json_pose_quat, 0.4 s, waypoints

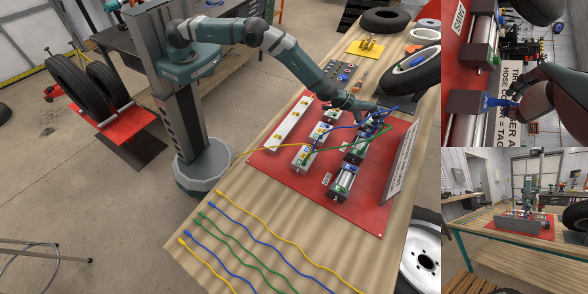R 885 201 953, 71 -30 -64, 56 79 26, 20, tips 15 30 125, 25 64 126, 7 64 125. Base. Camera 806 -577 1570, -45 44 -78, 77 63 -8
{"arm": {"position": [0.885, 0.201, 0.953], "rotation": [0.426, 0.324, 0.845, -0.011], "gripper": 0.020, "thumb": [0.015, 0.030, 0.125], "index": [0.025, 0.064, 0.126], "middle": [0.007, 0.064, 0.125]}, "base": [0.000, 0.000, 0.000]}

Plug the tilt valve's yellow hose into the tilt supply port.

{"arm": {"position": [0.885, 0.202, 0.953], "gripper": 0.023, "thumb": [0.016, 0.028, 0.125], "index": [0.024, 0.067, 0.125], "middle": [0.006, 0.067, 0.125]}}
